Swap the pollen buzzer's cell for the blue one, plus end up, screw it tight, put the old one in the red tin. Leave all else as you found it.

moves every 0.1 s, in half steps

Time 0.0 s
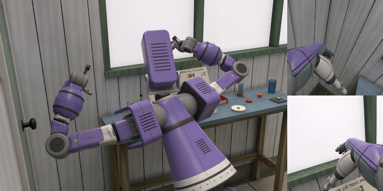C521 R528615722432561540524467591096t515488623i521606624m504606625r487607622e619632666 L416638629525568569592506461096t515512623i521394624m504394625r487393622e410662537

hold
R500496500 L500496500
R500486498e500490500 L500488500e500490502
R502474498e500478500 L500474498e502478502
R502464498e503464496 L500462498e504468503
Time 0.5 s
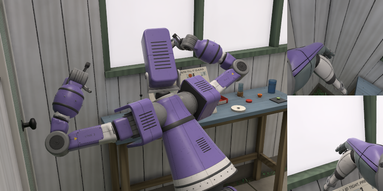C521 R528610722432561540524467591096t515488623i521606624m504606625r487607622e619630666 L416634629525568569592506461096t515512623i521394624m504394625r487393622e410660538

R500454498e504450493 L502454500e503462507
R500446500502500500500e502440488 L500446500e500456510
R500446500e502442488 L500446500e500456508
R500452500e502450492 L500452500502500500500e501458504
R500462500e501460496 L500462500e504466501
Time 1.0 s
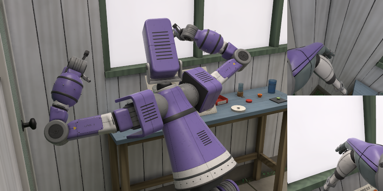C521 R528597722432560541524466591096t515488623i521606624m504606625r487607622e619615663 L416621629525568569592506461096t515512623i521394624m504394625r487393622e410649540

R500464500e503460495 L500464500e504466503
R500462500e503458495 L502462500e504462501
R500458500e503454495 L502458498500500502500e504460501
R502456498e503452495 L500458498e504460501
R502452498e504446491 L500452500e504454503
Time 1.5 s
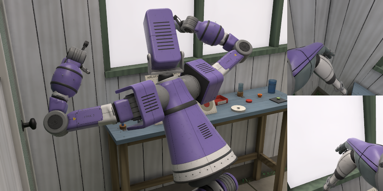C521 R528586722431560541524466591096t515488623i521606624m504606625r487607622e620603662 L416610629524568569592507461096t515512623i521394624m504394625r487393622e411639540

R500456500e504450493 L500456500e504456499
R500458500e503452495 L500458500e505458497
R500460500500500502500e504452493 L500460500e507460497
R500456500e504446491 L500454500e506458499
R500454500e504442491 L500454500e506456499
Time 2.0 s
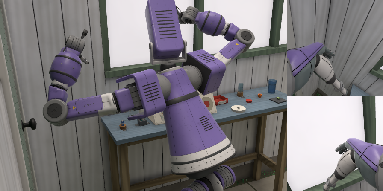C521 R528574722431560541524467591096t515488623i521606624m504606625r487607622e621589660 L416598629524568569592507461096t515512623i521394624m504394625r487393622e413627540

R500460500e504446493 L500460500e509458496
R500468502e503448495 L498468502e510462490
R497480504500500498500e503458496 L497480504e511470488
R495498503498500498500e500478500 L497498504498500498500e507490495
R497504504 L498504502
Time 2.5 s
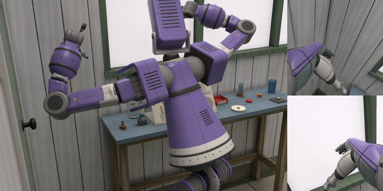C521 R528569722432561540524467591096t515488623i521606624m504606625r487607622e621578659 L416593629525568569592506461096t515512623i521394624m504394625r487393622e415619538

hold
hold
hold
hold
B501497495
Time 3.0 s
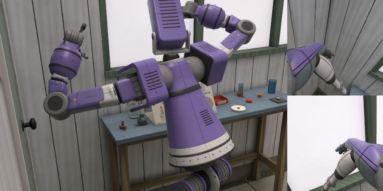C521 R528569722432561540524467591096t515488623i521606624m504606625r487607622e621578659 L416593629525568569592506461096t515512623i521394624m504394625r487393622e415620538

B502491483
B504483467
B505475454
B506470445
B506468441
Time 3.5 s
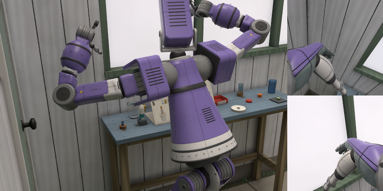C521 R558569731438561550537467587096t515488623i521606624m504606625r487607622e638578655 L433593656535568564585506448096t515512623i521394624m504394625r487393622e418620562

B506469441
L500498498 B505471446
B505476455
B504484469
B502492484
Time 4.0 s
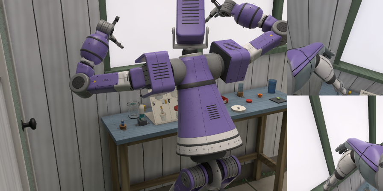C521 R593570736447561559551467579096t515488623i521606624m504606625r487607622e661578646 L458593682545568558575506435096t515512623i521394624m504394625r487393622e428620594

hold
R493496495
hold
hold
hold
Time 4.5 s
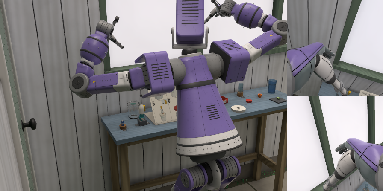C521 R592569735447561559551467579096t515488623i521606624m504606625r487607622e661578645 L457593681545568558575506435096t515512623i521394624m504394625r487393622e428620595

hold
hold
E504501
E524508
E555519
R500500500 E588530
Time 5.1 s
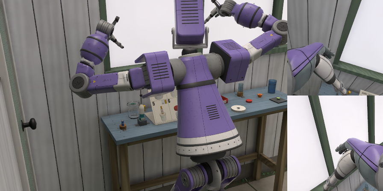C521 R592569735447561559551467579096t515488623i521606624m504606625r487607622e661578645 L457593681545568558575506435096t515512623i521394624m504394625r487393622e428620595

E606537
E605536
E583529
hold
hold
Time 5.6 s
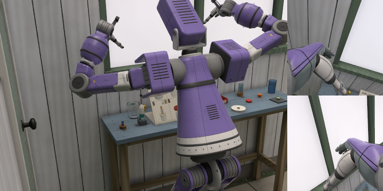C521 R592569735447561559551467579096t515488623i521606624m504606625r487607622e661578645 L457593681545568558575506435096t515512623i521394624m504394625r487393622e428620595

hold
hold
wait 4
Li501500500r500505501
Lm501500500r500528499
Li502500500m502500500r501560478
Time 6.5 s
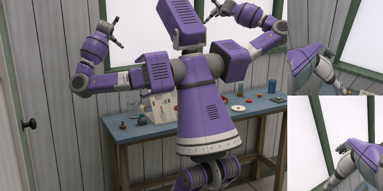C521 R592569735447561559551467579096t515488623i521606624m504606625r487607622e661578645 L457593681545568558575506435096t515512623i522395624m504394625r487402623e428620595

Lr502559452
Lr504534447
Lr502508471
Lr500501491
Lr500500496
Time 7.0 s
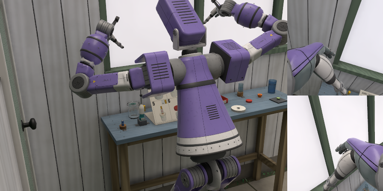C521 R592569735447561559551467579096t515488623i521606624m504606625r487607622e661578645 L457593681545568558575506435096t515512623i523394624m506394625r490460570e428619595

Lr500499496
Ri498500500m500487500r500495501
Ri496500500m500461491r500472499
Ri495500500m501444468r501440477
Rm502454454r502442452
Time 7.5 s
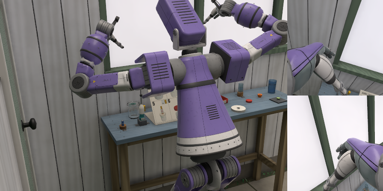C521 R592569735447561559551467579083t515488623i517606624m504566615r485573619e661578645 L457593681545568558575506435096t515512623i523394624m506394625r490460566e428619595

Ri498500500m502477460r505467452
Rm501494479r502492468
hold
Rr500500494
R496506498501498498500t500504501i500496501 L502504501502502501500t500496501i501507501m500504500
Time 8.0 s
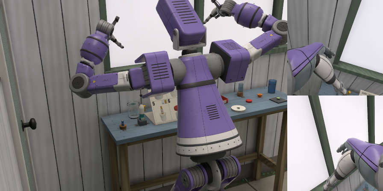C521 R592569735447561560551467579072t515488623i516605624m506544575r490540567e661578645 L457593681545568558575506435096t515512623i523394624m506394625r490460566e428619595

R492520494504490493500t500510501i500490501 L506512501508504506500t500490501i501513501m500510500
R487530491506484488500t500512501i500489501 L509522500514508512500t500489501i500514501m500512500
R485534490506482488500t500513500i500487500 L514530503519512516500t500487500i500512500m500512500
R482538486507482486500t500512500i500487500 L516538504524514519500t500488500i500504500m500512500
R480546486509478482500t500513500i500487500 L521542504527516523500t500494500i500504500m500505500
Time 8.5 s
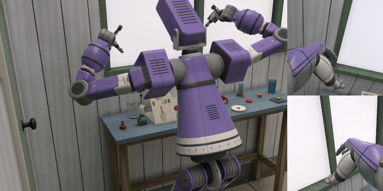C521 R589577732446563556537458583046t515504624i516588625m506544575r490540566e664589648 L460599682542565563568523431070t515496624i524412626m506410625r490460566e428626586

R477554484511474479500t500514500i500487500 L521542502528516523500t500496500m500505500
R472558484509472478500t500512500i500488500 L523542503526516524500t500494500i500504500m500502500
R471560483509470478500t500510500i500495500 L521544504525516526500t500499500i500500499m500501500
R472562481510470476500t500507500i500496500 L521544504525514526500i500501500m500501500
R474560480512472477500t500502500i500497500 L521544504525514526500t500502500
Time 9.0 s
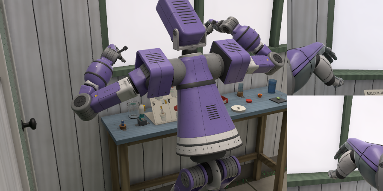C521 R582592728446569548506446584022t515521624i516574625m506543575r490540566e659622659 L465610683538558572549554431062t515491624i524414625m506414625r490460566e433638574

R474558480512472477500i500499500 L522546505521514529500
R472560479512470477500t501511498i501488498m500500498r500500499 L524548506520516531500
R472560481510470476500t500501500i499500500m500500499r500500501 L524546506517516533500
R472560481510470476500t501511498i501490498m500500499r500500499 L524546506512516533500
R472560479512470477500t499496501i499504501m500500501r500500501 L524546506510516534500
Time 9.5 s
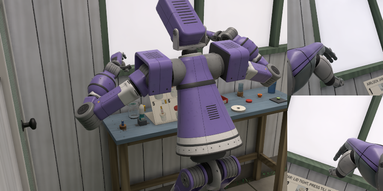C521 R575608722450575542472439575013t516527624i516567625m506543573r490540566e656635656 L471622685532555577520575437062t515492624i524415626m506415625r490460566e437644568

R472560479511470479500 L523544507507518535500
R473558482511470479500 L521540506501518534500
R473560482510470476500t500497500 L521538506496518534500
R473560482510470476500 L521536506494520533500
R472558479511470479500 L521534506493522532500
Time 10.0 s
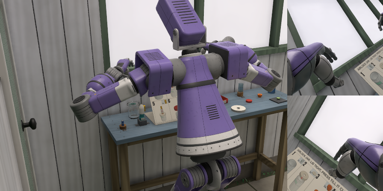C521 R568624717455581537441442556018t515524624i515570625m506543574r490540566e657639651 L477633686526564573485577438062t515492624i524415626m506415625r490460566e432633569

R472558479511472479500 L520532506489522530500
R472560479511472479500 L515530505485522529500
R473558482512470477500 L515528505484522528500
R472560481510470476500 L515528505482522527500
R472560479510470476500 L519528507480524526500
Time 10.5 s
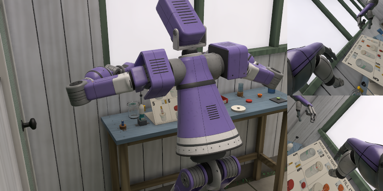C521 R561640711463586535418452532018t515523624i515570625m506543574r490540566e658636652 L481641687520578559454561435062t515492624i524415626m506415625r490460566e427621577

R472560479511470479500 L519526507478526525500
R472558479511472479500 L517522506479526523500
R471558478511472479500 L517522506477526522500
R471558478512470477500 L517522506477526520500
R472560479510470476500 L514522507477526520500
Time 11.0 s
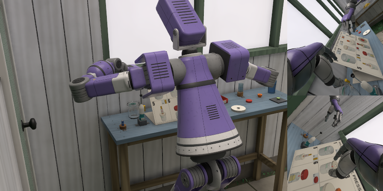C521 R553656706472589536405469503018t515523624i515570625m506543574r490540566e654637658 L486648688514592538429536439062t515492624i524415626m506415625r490460566e428622592

R472558479509470478500 L514522507478526518500
R471558478511472479500 L514522507476526517500
R474554480511474479500 L514520507475526514500
R476550481510476480500 L514520507475526514500
R480542486508478484500 L514520507475524514500
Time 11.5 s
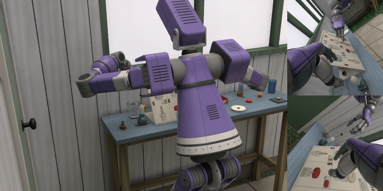C521 R547671700481590539403489477018t515523624i515570625m506543574r490540566e645645663 L489654689506599514412512454062t515492624i524415626m506415625r490460566e432623609

R484538487505482487500 L514518507478522511500
R484534487505484487500 L511516505482518509500
R486528488505486489500 L505510503487510507500
R492514494 L502504501
R499504497501498498500 L502500501500502500500
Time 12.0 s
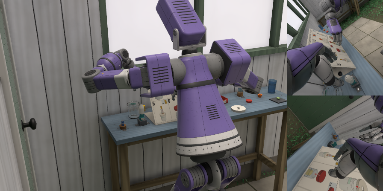C521 R543678698484590541407500464018t515523624i515570625m506543574r490540566e640649665 L491658690500600500406500465062t515492624i524415626m506415625r490460566e437622619

hold
R500500500 L500500500500500500500
L500506500500502500500t500495500i500504500m500504500
L499518502500508500500i500509500m500505500
L499534502500518500500t500495500i500504500m501505500
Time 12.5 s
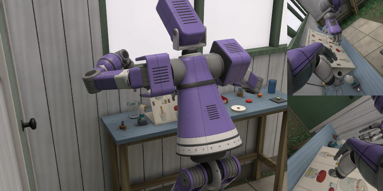C521 R543678698485590541407500464018t515523624i515570625m506543574r490540566e640649665 L491659690500600500405500468055t515489624i524419626m506418625r490460566e437623620

L498550504500528500500t500496500i500505500m501505500
L498562504500534500500t500496500i500503500m500505500
L497566505500536500500t500496500
L498568504500536500500t500499500m500501500
L498564504500534500500t500491499i500505499m500505499r500500498e527518527
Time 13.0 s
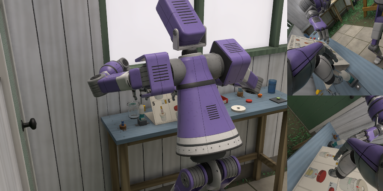C521 R543678698485590541407500464018t515523624i515570625m506543574r490540566e640649665 L490675691501600500400501497044t515483624i524424626m506424625r490460566e443630625

L498560504502532501500t499500500i500501500m500501500r500501500e525514526
L498544504502526501500t500499500i500499500r500500501
L499532502499526502500i500499500m500499500r500500501
L499516502499538502500t500495500i500503500m500503500
L500506500500558500500t500499500i500501500m500501500
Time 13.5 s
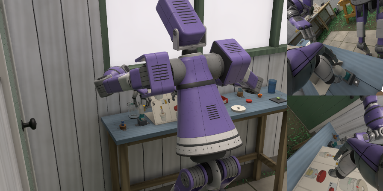C521 R543678698485590541407500464018t515523624i515570625m506543574r490540566e640649665 L490686692500600500404500526039t515480624i524426625m506426625r490460566e450633632

L502504501502582501500t500496500i500502500m500502500
L502504501502588501500t500501500i500499500m500499500
L500502500499574502500m500500501
L500502500499554502500t500497500i500504500m500504500
L500504500499534502500t500490500i500511500m500510500e523486521
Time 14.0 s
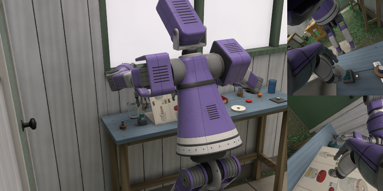C521 R543678698485590541407500464018t515523624i515570625m506543574r490540566e640649665 L490687692501600500440500580036t515479624i524428625m506428626r490460566e463630645

L499504502499518502500t500488500i500512500m500513500
Lt500496500i500503500m500502500
L500500500500502500500t501483494i499506497m500506496r500500498
Lt504466486i498514494m499514492r500500497
Lt505458478i497521491m499521489r500500497
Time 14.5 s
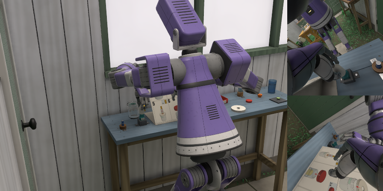C521 R543678698485590541407500464018t515523624i515570625m506543574r490540566e640649665 L490687692500600500447500585022t515471624i524434625m506434625r490460564e464629646

Lt505460480r500500497
Lt505459479i496523491m499522490r500500497
L500500500500498500500r500500497
L500500500500494500500r500500497
L501500498500484500500
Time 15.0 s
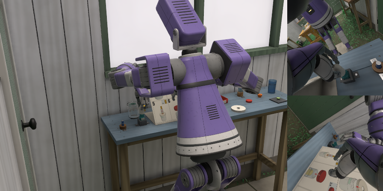C521 R543678698485590541407500464018t515523624i515570625m506543574r490540566e640649665 L490687692500600500445500584019t516470624i525435625m503436625r490460560e464629646

L501500498500466500500r500499497
L500500500500446500500
L500500500500420500500
L500500500501400498500t510459479i495520492r500499499e430520431
L500500500501390498500
